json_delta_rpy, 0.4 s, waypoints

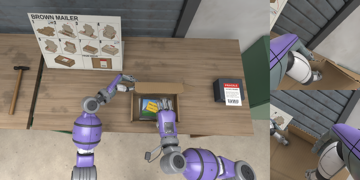R 572 -83 1052, 66 4 -75, 75 -9 65, 40, tips 15 19 124, 21 74 125, 4 75 125, -13 75 122. L 693 -7 1028, -10 -97 -24, -99 10 1, 0, tips 15 -36 125, 21 -51 126, 5 -51 125, -13 -52 122. Base. Camera 431 26 1784, 30 -2 -95, -8 -100 0

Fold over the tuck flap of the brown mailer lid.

{"right": {"position": {"x": -15.4, "y": -104.3, "z": 11.3}, "rotation": {"roll": 15.7, "pitch": 15.0, "yaw": 3.3}, "grip": 0.40, "thumb": {"thumb_x": -0.2, "thumb_y": -0.9, "thumb_z": 0.1}, "middle": {"middle_x": -0.4, "middle_y": -0.5, "middle_z": -0.1}, "ring": {"ring_x": 0.0, "ring_y": -0.1, "ring_z": 0.0}}, "left": {"position": {"x": 0.8, "y": 5.8, "z": -0.2}, "rotation": {"roll": 2.0, "pitch": -0.1, "yaw": 0.4}, "grip": 0.13, "thumb": {"thumb_x": 0.0, "thumb_y": 7.4, "thumb_z": -0.9}, "index": {"index_x": -0.3, "index_y": -9.2, "index_z": -1.4}, "middle": {"middle_x": 0.0, "middle_y": -10.4, "middle_z": -0.2}, "ring": {"ring_x": 0.1, "ring_y": -11.4, "ring_z": -0.3}}, "base": {"forward": 0.1, "left": 0.0, "turn_left": 0.0}}
